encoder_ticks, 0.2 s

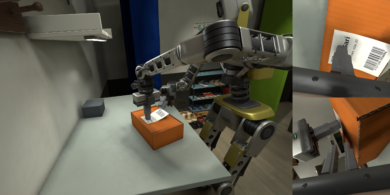R joints 4 34 -35 126 -145 28 -86, 409 -20 103, 63 75 -21, -25 -6 -97, 14. L joints 103 10 -118 77 109 -69 -17, 493 34 89, 1 0 -100, -97 -24 -1, 0. Torso joints 425. Base. Camera 617 600 412, -20 -91 -36, -97 24 -7
2089,2431,1648,3479,397,2363,1072,14,3218,2165,705,2922,3290,1267,1860,0,425,0,0,2048

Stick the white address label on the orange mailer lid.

2130,2556,1648,3458,526,2282,1056,14,3209,2164,702,2917,3289,1271,1856,0,424,0,0,2048
